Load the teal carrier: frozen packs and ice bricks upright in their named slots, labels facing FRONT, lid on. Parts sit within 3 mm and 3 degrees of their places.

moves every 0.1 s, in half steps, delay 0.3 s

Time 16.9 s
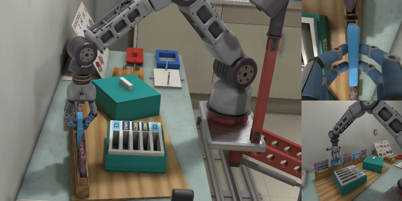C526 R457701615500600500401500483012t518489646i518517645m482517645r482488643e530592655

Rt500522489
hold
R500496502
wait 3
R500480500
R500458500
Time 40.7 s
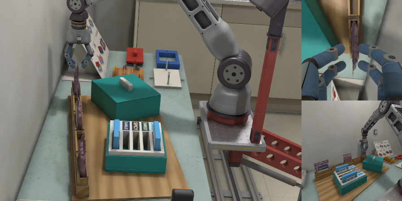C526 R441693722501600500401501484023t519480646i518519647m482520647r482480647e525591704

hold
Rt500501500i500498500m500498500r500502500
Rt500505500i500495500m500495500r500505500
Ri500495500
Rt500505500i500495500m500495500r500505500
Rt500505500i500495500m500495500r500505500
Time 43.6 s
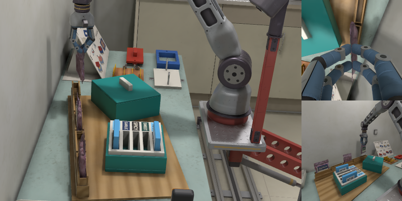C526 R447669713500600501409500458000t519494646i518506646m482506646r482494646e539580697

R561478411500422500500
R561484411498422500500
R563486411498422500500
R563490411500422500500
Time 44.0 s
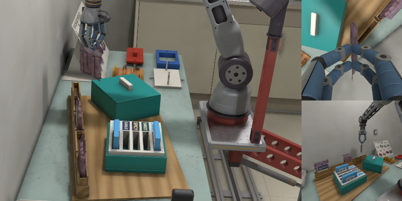C526 R459662695499600500445500417000t519494646i518506646m482506646r482494646e553573690

R563494411500422500500
R563498411498422498500
R563502409498422498500
R563506409498422500500
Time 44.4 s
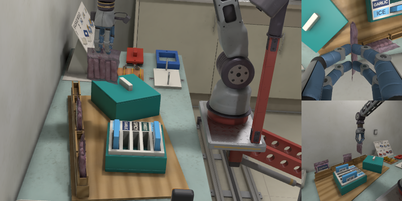C526 R472660676499600500498500400000t519494646i518506646m482506646r482494646e564569686

R563508409500422500500
R563512411500422500500
R561518411498422498500
R561522411498422498500
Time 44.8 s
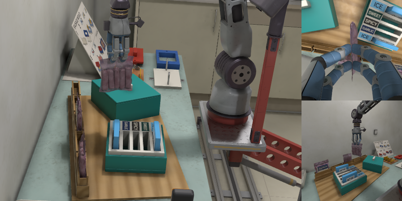C526 R485660658500600499552500415000t519494646i518506646m482506646r482494646e573567683

R559530412498422500500
R560538414498424500500
R555550424498432500500
R547560433500444500500
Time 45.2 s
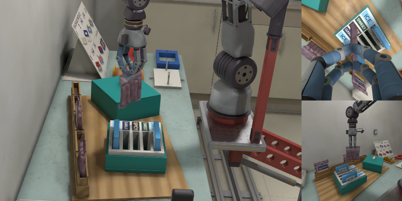C526 R498664639501600500590500456000t519494646i518506646m482506646r482494646e576567680

R532562454498464500500
R517560472498482498500
R506548489
R503534496
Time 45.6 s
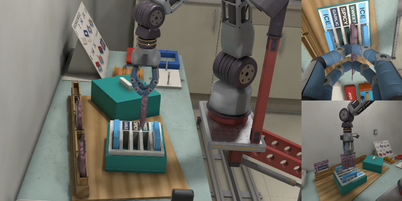C526 R509675623500600500600500500000t519494646i518506646m482506646r482494646e574568675

R502516502
R500506502
R498500500
hold
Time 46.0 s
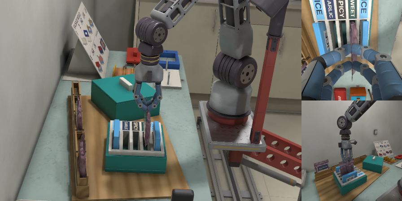C526 R510685621501600500600499504000t519494646i518506646m482506646r482494646e571569672

hold
R500502500
R502506500
R502514500
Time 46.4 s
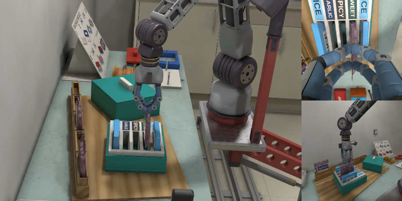C526 R510685621501600500600499504000t519494646i518506646m482506646r482494646e570569672

R500524500502498500500
R500538500
R500546500
R500550500
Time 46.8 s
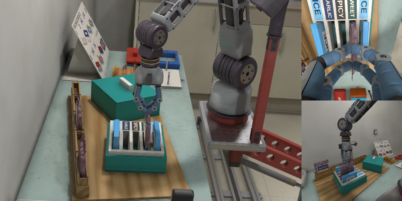C526 R510688621501600500600499505000t519494646i518506646m482506646r482494646e569570671

R500548498
R502538500
R500526500
R500516500498500502500
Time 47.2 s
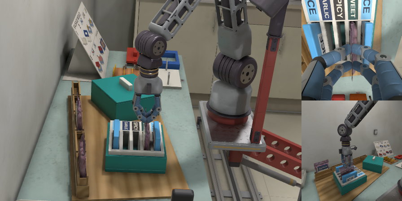C526 R510697621501600501600499505000t519494646i518506646m482506646r482494646e564572666

R500512500
hold
hold
hold
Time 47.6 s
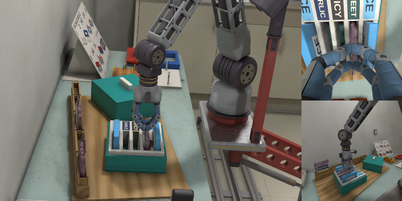C526 R511702621501600500600499505000t519494646i518506646m482506646r482494646e562573665

Rt500507496i500489495m500490495r500510495
R500500500500502500500t500501500i500499500m500499500r500501500
Rt500499500i500501500m500501500r500499500
hold
Rt500499499i500500499m500500499r500500499
R500500500i500501500m500501500r500499500
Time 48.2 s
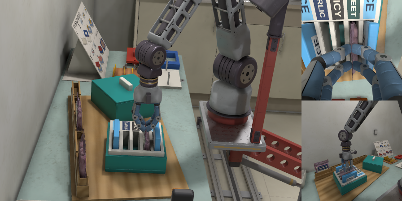C526 R510702621501600500600499504000t519493646i518507646m482507646r482493646e562573665

R500492500t500499500
R500484500
R500478500
R500478500t500501500
R500484500t500500501i500501500
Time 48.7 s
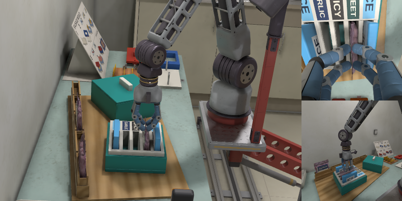C526 R510701621501600500600499504002t519491646i518508646m482509646r482491646e563572665

Rm500501500r500499500
Rt500499500i500502500
Rt500499500m500502500
Rr500499500
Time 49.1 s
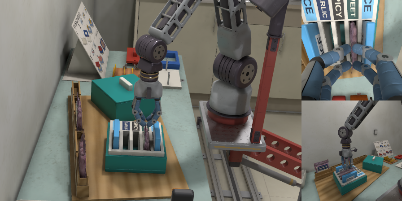C526 R510697621501600500600499504002t519491647i518509646m482509646r482491646e565572667

R500496500t500498500i500502500m500502500r500498500
R498478500t500494500i500505500m500505500r500494500
R493456495i500505500m500505500
R472436473500496500500
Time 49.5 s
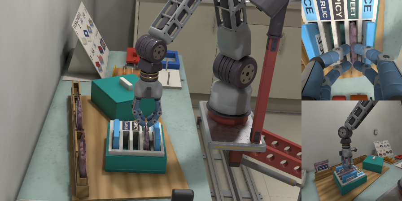C526 R510697621501600500600499504005t519490646i518511646m482511646r482490646e565572667

R445430451500494500500
R420440428500492500500
R408456418502492500500
R401472411502492500500
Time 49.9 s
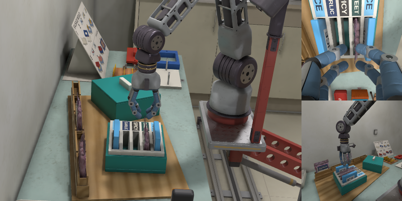C526 R505686616500600500600500506015t519484646i518515646m482515646r482485646e565571667

R401482411500492502500
R399494411498492502500
R401502411498492502500
R410522419500494502500
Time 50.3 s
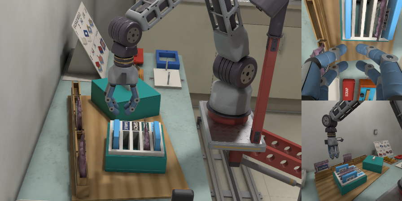C526 R485679598500600501599499512015t519484646i518516646m482515646r482485646e551580655

R428538434500496502500
R456556460
R482564487
R498556500
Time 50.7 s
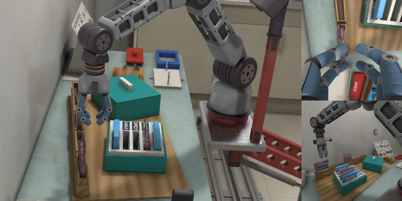C526 R467682582500600501599500516015t519484646i518516646m482515646r482485646e536595641

R502540500
R502520500
hold
hold
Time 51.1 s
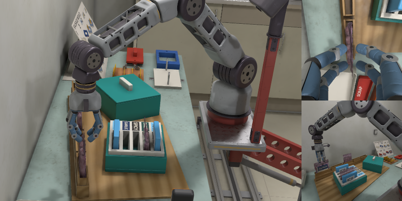C526 R464694580500600500599500517015t519484646i518516646m482515646r482485646e533600639

hold
Rt500503500i500497500m500497500r500503500
Rt500505500i500495500m500496500r500504500
hold
Rt500505500i500495500m500496500r500504500
Rt500505500i500495500m500496500r500504500
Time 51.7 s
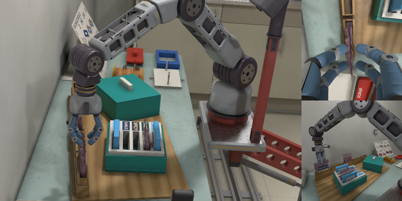C526 R464695580499600500599500517013t519486646i518514646m482514646r482486646e532600638

Rt500505500i500495500m500496500r500504500
Rt500505500i500495500m500496500r500504500
Rt500499500i500499500m500496500r500504500
Rt500502499i500497499m500499500r500501500
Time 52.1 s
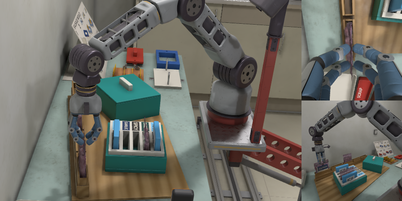C526 R464695580499600500599500517000t519493647i518508647m482509646r482491646e532600638

Rt500508497i500489495m500491496r500508496
Rt500514493i500481490m500484491r500517491
Rt500517491i500476487m500479488r500521488
hold
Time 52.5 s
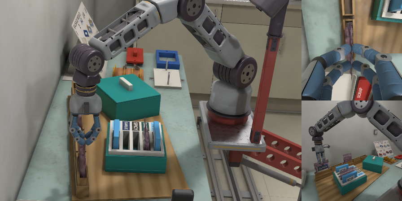C526 R464695580499600500599500517000t519494647i518507647m482507646r482493646e532600638

Rt500515492
Ri500477487
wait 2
R500478500
R500452500
R500414500
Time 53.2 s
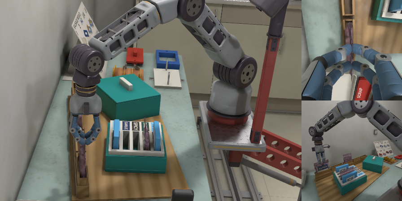C526 R464695580499600500599500517000t519495646i518507646m482506646r482494645e532600638

R502390500500504500500
R503388505500526500500
R507404509500554500500
R510428516500572498500
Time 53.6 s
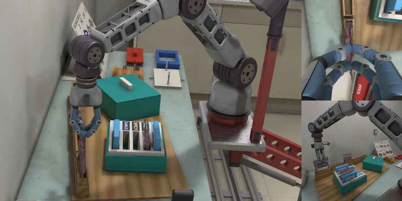C526 R464682580499600500599501516000t519495646i518507646m482506645r482494645e535596641

R513442518500580498500
R517456523500582500500
R522458528500582500500
R523464532500582500500
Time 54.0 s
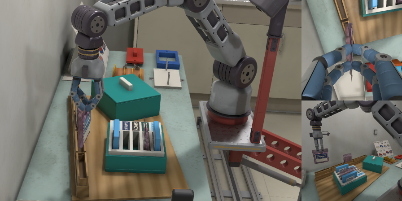C526 R466663583500600500595500470000t519495646i518507646m482506645r482494645e538592644

R525470536500584498500
R526472539500584500500
R528478539500582500500
R530482541500582500500
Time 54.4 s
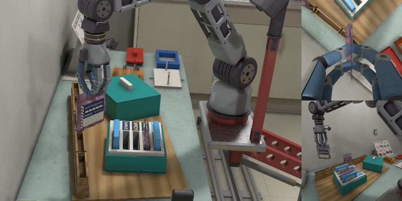C526 R470656588500600500568500427000t519495646i518507646m482506645r482494645e544585650

R530488543500582498500
R532490544502584498500
R532496542502584498500
R532498544500582500500
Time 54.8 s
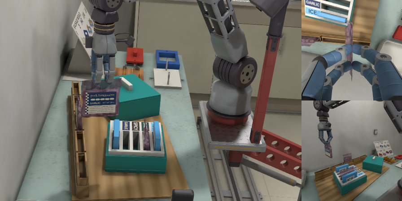C526 R476652597500600500515500401000t519495646i518507646m482506645r482494645e551579657

R530504543500582500500
R532508544502582500500
R530512541502584500500
R530518541500584500500m500481490r500519490
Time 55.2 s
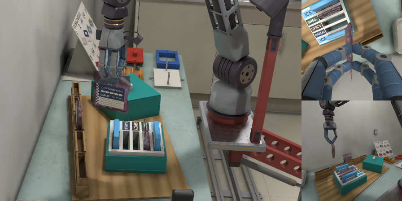C526 R483651606500600500458500409000t519495646i518507646m482506645r482494645e558574664

R526526539500582500500
R525538536500582498500
R521552532502578498500
R515578521502554500500
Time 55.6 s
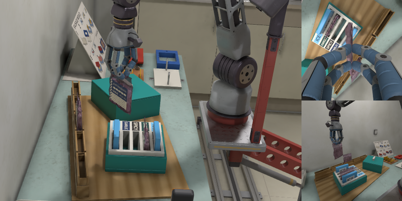C526 R490655616500600500410500455000t519495646i518507646m482506646r482494645e564571670

R507600509500526500500
R502600502
R500580500500502500500
R500556498
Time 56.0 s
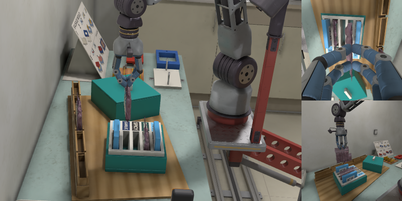C526 R493671620501600501400501493000t519495646i518507646m482506646r482494645e564571670

R500538500
R500518500
hold
hold
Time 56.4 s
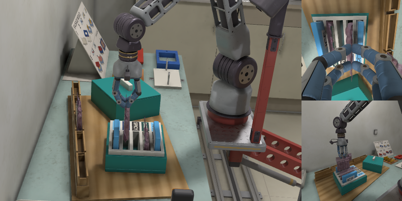C526 R493684620501600501400501494000t519495646i518507646m482506646r482494645e559573667

R500504500
R502508500
R502516500
R500524500
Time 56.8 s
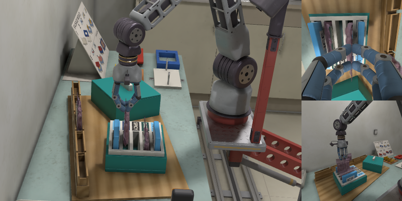C526 R493685620501600501400501494000t519495646i518507646m482506646r482494645e559573666

R498538500
R500546500
R500550500
R500548500
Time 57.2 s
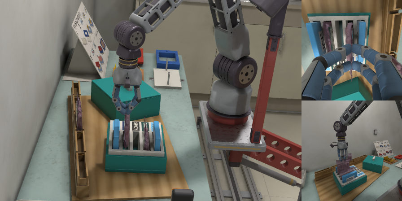C526 R493689620501600501400501494000t519495646i518507646m482506646r482494645e557574665

R500538500i500476487
R500526500
R500516500
R500510500
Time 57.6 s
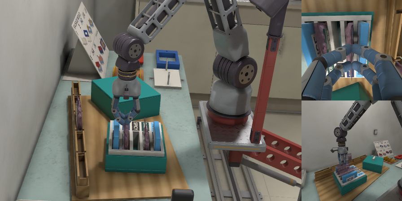C526 R493700620501600501400501494000t519495646i518507646m482506646r482494645e553577662

hold
hold
hold
R500500500
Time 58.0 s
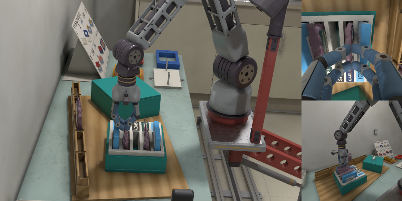C526 R493702620501600501400501494000t519495646i518507646m482506645r482494645e552577661

hold
hold
hold
R500500500
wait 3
R500502498t500510494i500483491m500487493r500512494
R500504498500498500500t500502498i500496498m500497498r500503498
Rt500498500i500502500m500501500r500499500
Rm500502500r500499500
Rt500499500i500502500r500499500
R500500500t500499500m500501500r500499500
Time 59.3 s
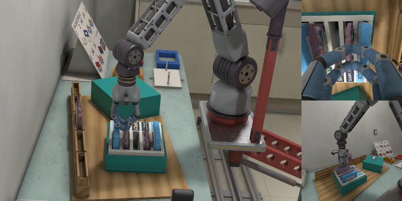C526 R493702620501600501400501493000t519494646i518507646m482507645r482493645e552578661

R500492500t500498500i500502500m500502500r500498500
R500484500
R500478500t500498500m500501500
R500476500
R500484500m500500501r500500501
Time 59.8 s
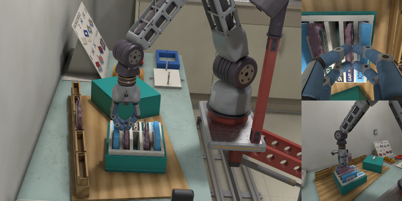C526 R493701620501600501400501493003t519491646i518510646m482509646r482491646e552577662

Rr500499501
hold
hold
R500480500t500496500i500504500m500504500r500496500
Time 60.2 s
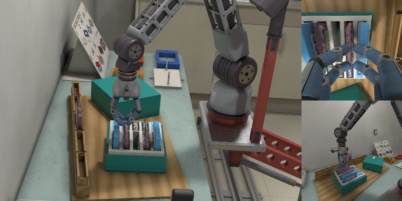C526 R493697620501600501400501493005t519490646i518511647m482510646r482490646e554576663

R493458505t500494500i500505500m500506500r500494500
R466440523500498502500r500495500
R436438544500496500500
R413450561500494500500
R400468569500492500500
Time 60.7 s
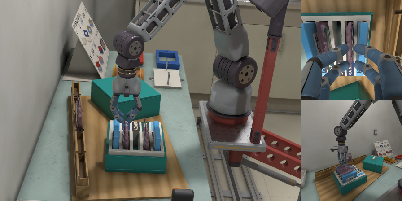C526 R492692621501600501400501493013t519485646i518514647m482514647r482486646e556575665

R393488574500492500500
R391500574500492502500
R398514569500494502500
R411526561502494502500
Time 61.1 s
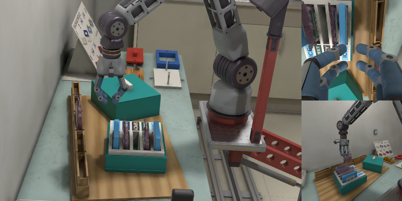C526 R473683634501600500401501488016t519484646i518516647m482516647r482484647e548577670

R432538546
R454546531
R477542517
R493534505
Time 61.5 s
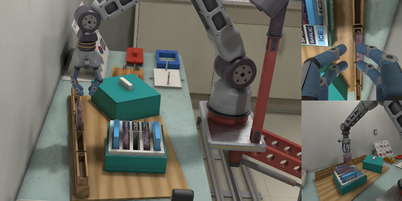C526 R454686647500600500401500484016t519484646i518516647m482516647r482484647e534584672

R500518500
R500508498500498500500
R500500500
hold
